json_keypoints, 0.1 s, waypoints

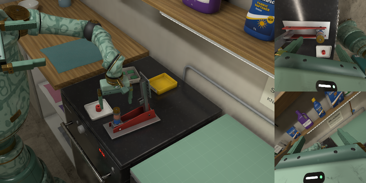R 427 -109 608, 73 68 -8, 62 -70 -37, 110. L 479 219 158, 0 2 -100, -80 -60 -1, 110. Base. Camera 878 -618 973, -26 73 -63, 94 35 1
{"right": {"points": [339.4, -190.9, 617.1, 386.5, -63.7, 631.9, 466.6, -154.1, 583.9]}, "left": {"points": [479.3, 216.8, 278.2, 426.7, 180.6, 157.6, 531.0, 258.1, 158.8]}, "base": [0.0, 0.0, 0.000]}

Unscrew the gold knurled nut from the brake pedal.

{"right": {"points": [339.0, -191.2, 617.1, 386.1, -63.9, 631.9, 466.2, -154.4, 584.1]}, "left": {"points": [479.0, 217.3, 276.8, 427.3, 180.0, 156.1, 530.9, 258.6, 157.5]}, "base": [0.0, 0.3, -0.001]}
